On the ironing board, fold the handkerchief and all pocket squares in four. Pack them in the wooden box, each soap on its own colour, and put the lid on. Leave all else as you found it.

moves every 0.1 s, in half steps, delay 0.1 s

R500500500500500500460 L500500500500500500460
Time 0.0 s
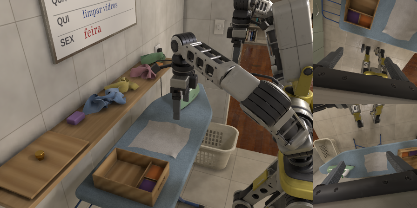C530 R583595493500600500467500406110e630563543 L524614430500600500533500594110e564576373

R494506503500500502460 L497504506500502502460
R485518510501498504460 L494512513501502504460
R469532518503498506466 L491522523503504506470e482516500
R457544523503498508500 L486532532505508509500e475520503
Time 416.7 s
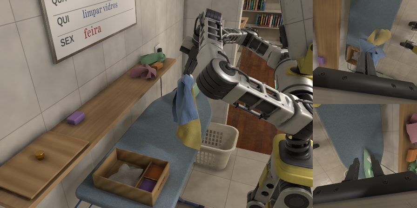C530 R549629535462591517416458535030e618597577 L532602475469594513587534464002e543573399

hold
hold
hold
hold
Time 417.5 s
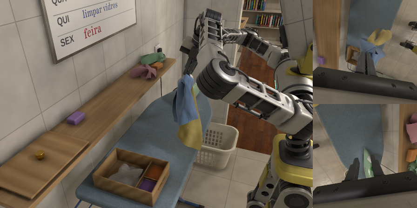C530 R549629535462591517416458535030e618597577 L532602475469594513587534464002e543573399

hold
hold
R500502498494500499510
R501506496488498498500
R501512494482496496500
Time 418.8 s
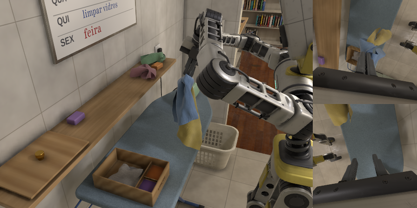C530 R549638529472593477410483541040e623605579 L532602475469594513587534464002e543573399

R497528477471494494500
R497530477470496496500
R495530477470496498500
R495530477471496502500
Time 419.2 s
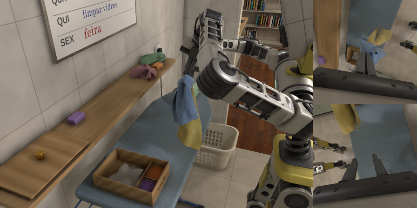C530 R548644524476586455408496540040e625611580 L532602475469594513587534464002e543573399

R493530477473498507500
R493532473473500509500
R492536471470500510500
R490540466470498512500
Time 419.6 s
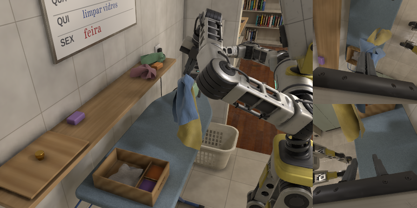C530 R546651519474574438408500539040e627617580 L532602475469594513587534464002e543573399

R490540466472500512500
R490538466474502511500
R490536470476502511500
R491530477481500510500
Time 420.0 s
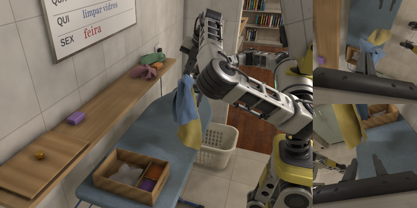C530 R544659512468557424408500539040e629626579 L532602475469594513587534464002e543573399

R494522483487500506500
R497510490
hold
hold
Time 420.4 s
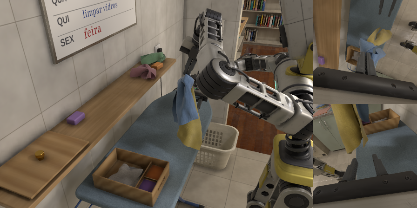C530 R543664508466547419408500539040e629631577 L532602475469594513587534464002e543573399

hold
R502502498496504501495
R505502495491506505500e516506502
R505502491485510508494
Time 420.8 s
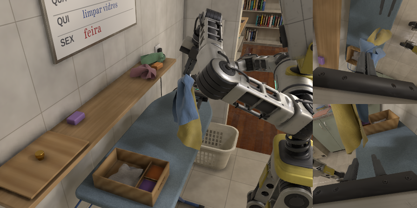C530 R543665507464545418409499541035e630632577 L532602475469594513587534464002e543573399

R504504488480514512500
R502504486478516513500
R502504486478516515500
R498502484478516515500
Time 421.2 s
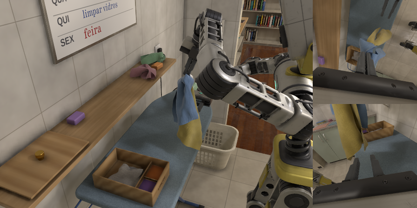C530 R544665505452529417413498550030e636636576 L532602475469594513587534464002e543573399

R496502483478516513500
R494502483478516511500
R494502483480516512500
R492500483482514512500
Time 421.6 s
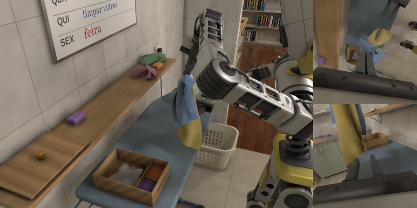C530 R543666502441513420419498559030e641646572 L532602475469594513587534464002e543573399

R490498481483512510500
R490500481487510508500
R490500483491508507500
R486500480
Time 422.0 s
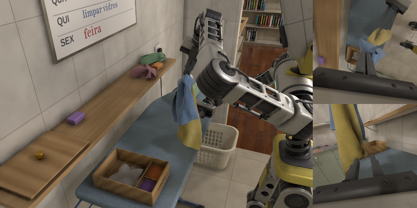C530 R541666497433498426426500567030e644656564 L532602475469594513587534464002e543573399

R481502475498502500500
R477502475
R479500477
R482500484
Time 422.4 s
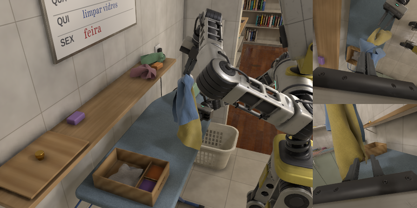C530 R536666492432496427427501568030e641660561 L532602475469594513587534464002e543573399

R487500488
R495500493502498500500
R498500498
hold
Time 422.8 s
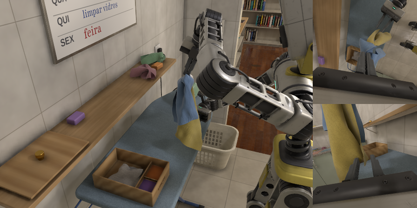C530 R534666490432496427426500568030e637661560 L532602475469594513587534464002e543573399

hold
hold
hold
hold
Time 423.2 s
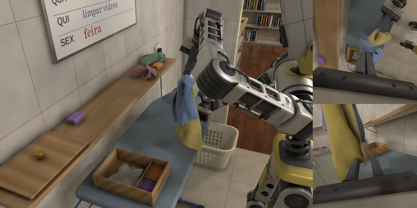C530 R534666490432496426426500568030e637660560 L532602475469594513587534464002e543573399

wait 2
R498500498500500500495
R497502496
R495502495500500500495
R495502495
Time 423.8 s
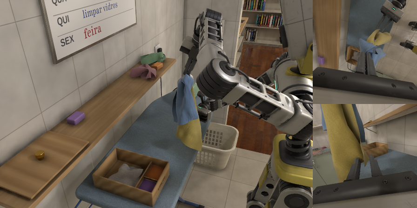C530 R534666489432496426426500568021e636661560 L532602475469594513587534464002e543573399

R496502497500500500495
hold
R500500500500500500495
hold
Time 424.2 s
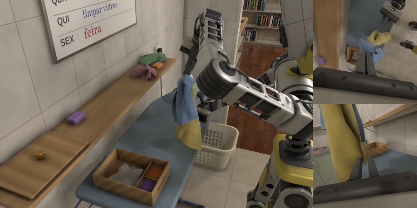C530 R533666489432496426426500568011e636661559 L532602475469594513587534464002e543573399

R500500500500500500497
hold
R500500500500500500497
hold
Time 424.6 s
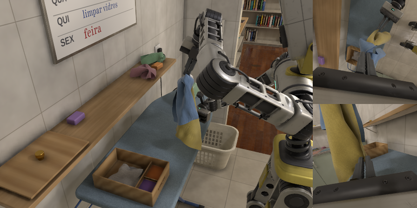C530 R533666489432496426426500568002e636661559 L532602475469594513587534464002e543573399

hold
R505496509503500496500
R508490519507498491500
R512486530514496488500
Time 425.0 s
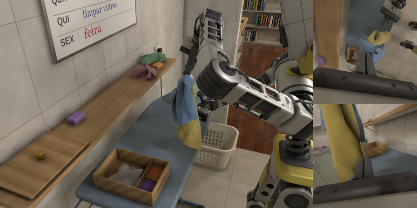C530 R534666490432499426426501568002e636660560 L532602475469594513587534464002e543573399

R515482538518494484500e489408567
R516476545523494481500
R518472547523494481500
R520472547523492481500
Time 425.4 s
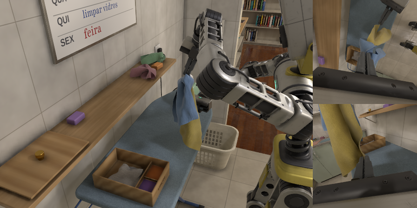C530 R537661499436518425424501565002e634641574 L532602475469594513587534464002e543573399

R520470545525492481500
R519466543526492483500
R517464541526490485500
R515462538526488487500
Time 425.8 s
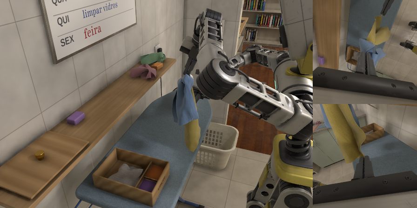C530 R542655508445540427420499560002e635620581 L532602475469594513587534464002e543573399

R515460536527488491500
R518458535527486493500
R518456533527486493500
R516454532529486494500
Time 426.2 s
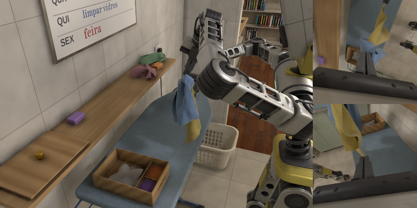C530 R545646516455558432414494551002e636611582 L532602475469594513587534464002e543573399

R514454532529488494500
R514452530529488494500
R514450530529490494500
R514450532529494496500
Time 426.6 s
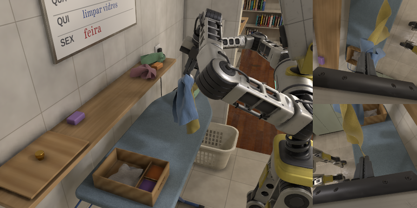C530 R549635523464574443410488542002e635605582 L532602475469594513587534464002e543573399

R516450530529498496500
R516448530531502496500
R514446530531504496500e491460493
R514446528529506498500e497462494
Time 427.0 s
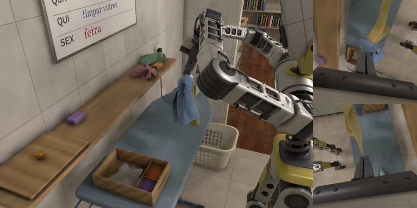C530 R552624530467586461409482538002e634598581 L532602475469594513587534464002e543573399

R515450524527506497500e497466494
R512462518520504499500
R506474513514504498500
R503488506508502499500
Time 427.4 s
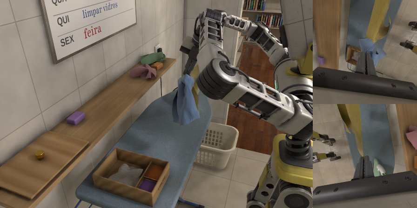C530 R555614535467592478410477538002e633591580 L532602475469594513587534464002e543573399

hold
R500500500
hold
hold
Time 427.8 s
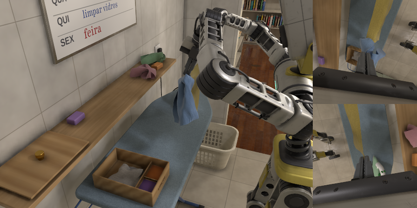C530 R555613536467592480411476538002e632589579 L532602475469594513587534464002e543573399

hold
hold
hold
hold
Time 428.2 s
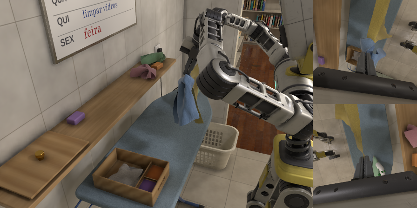C530 R555613536467592480411476538002e632589579 L532602475469594513587534464002e543573399

hold
hold
hold
hold
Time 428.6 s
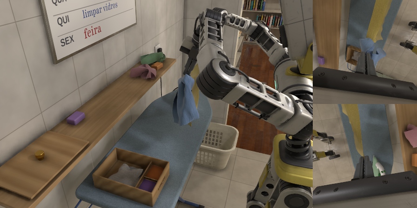C530 R555613536467592480411476538002e632589579 L532602475469594513587534464002e543573399

hold
hold
hold
hold
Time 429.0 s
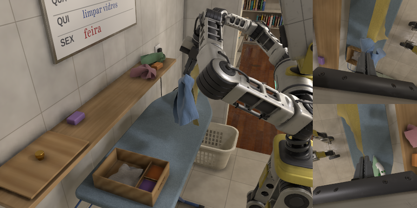C530 R555613536467592480411476538002e632589579 L532602475469594513587534464002e543573399

hold
hold
hold
hold
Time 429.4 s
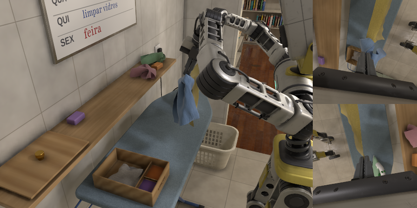C530 R555613536467592480411476538002e632589579 L532602475469594513587534464002e543573399

hold
hold
hold
hold
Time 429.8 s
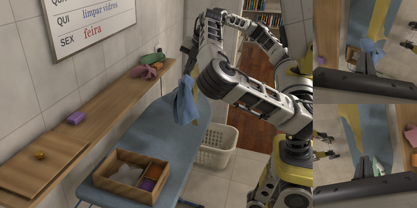C530 R555613536467592480411476538002e632589579 L532602475469594513587534464002e543573399

hold
hold
hold
R502500502
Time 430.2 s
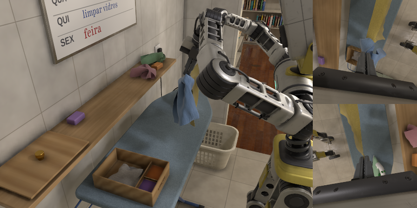C530 R555613536467592480411476538002e632589579 L532602475469594513587534464002e543573399

R503500506
R505500511
R505500511
R505500511
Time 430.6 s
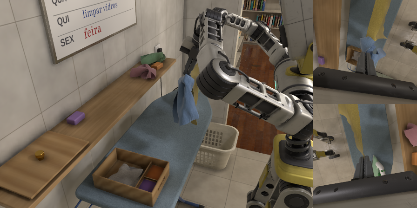C530 R556613537467592480411476538002e633590579 L532602475469594513587534464002e543573399

R505500511
R505500511
R505500511
R503498510
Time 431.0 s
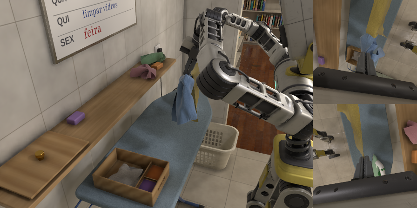C530 R557613539467592480411476538002e635591580 L532602475469594513587534464002e543573399

R503498510
R505500511
R506502513
R506500513
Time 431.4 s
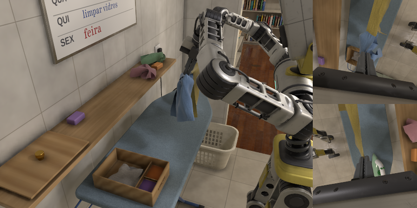C530 R558613541467592480411476538002e636591580 L532602475469594514587534464002e543573399

R504500513
R503502510
R500500500500500500500 L500500500500500500500
hold
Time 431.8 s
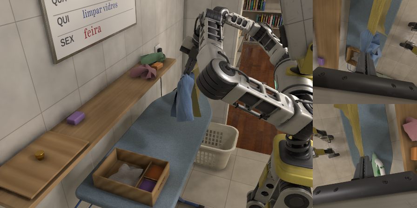C530 R559613543466592479411476538002e637592581 L532602475469594514587534464002e543573399

hold
hold
hold
hold
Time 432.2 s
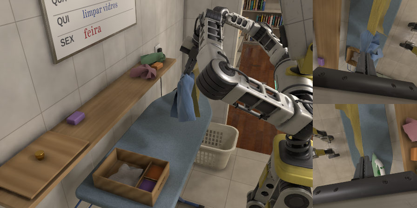C530 R558613543466592479411476538002e637592581 L532602476469594514587534464002e543573399

hold
hold
hold
hold
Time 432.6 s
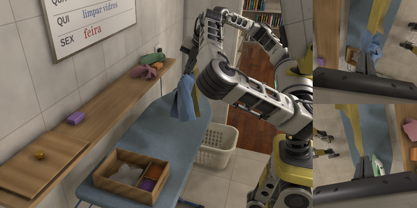C530 R558613543466592479411476538002e637592581 L532602476469594514587534464002e543573399

hold
hold
hold
hold
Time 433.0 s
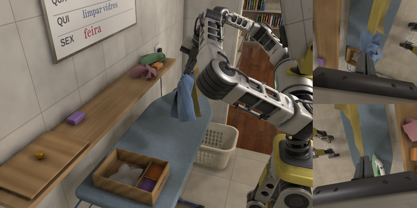C530 R558613543466592479411476538002e637592581 L532602476469594514587534464002e543573399

hold
hold
hold
hold
hold
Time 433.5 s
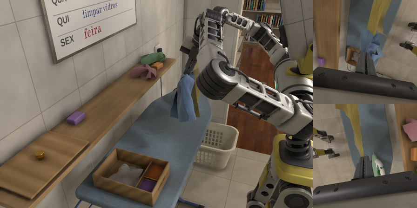C530 R558613543466592479411476538002e637592581 L532602476469594514587534464002e543573399

hold
hold
hold
hold
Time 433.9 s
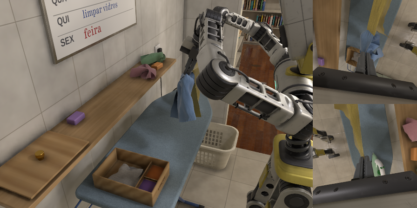C530 R558613543466592479411476538002e637592581 L532602476469594514587534464002e543573399

hold
hold
hold
R502502502502500498500
R503502506
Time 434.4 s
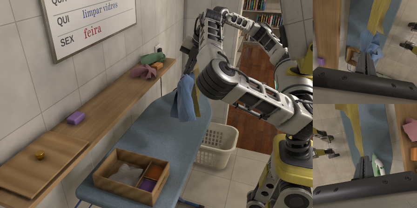C530 R558613543466592479411476538002e637592581 L532602476469594514587534464002e543573399

R503502508
R505502511
R505502511
R504502513
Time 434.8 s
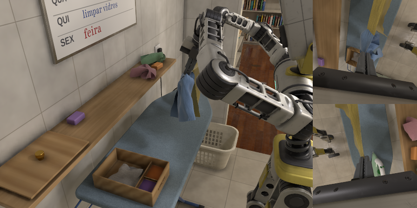C530 R559613544467592479410476537002e638592581 L532602476469594515587534463002e543573399

R504502513
R504502513
R504502513502502498500
R505502511
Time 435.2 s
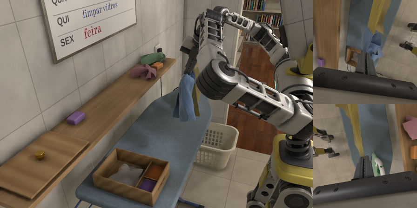C530 R559613545467592479410476537002e639593581 L532602476469594515587534463002e542573399

hold
hold
hold
hold
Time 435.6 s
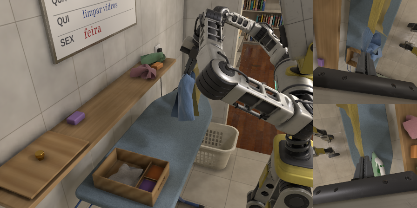C530 R560613545467592479410476537002e639593581 L532602476469594515587534463002e542573399

hold
hold
hold
hold
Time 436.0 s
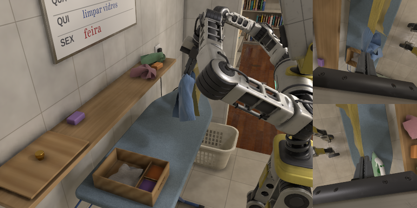C530 R560613545467592479410476537002e639593581 L532602476470594515587534463002e542573399

L497498494498498502490
hold
hold
R503502510
R504502515
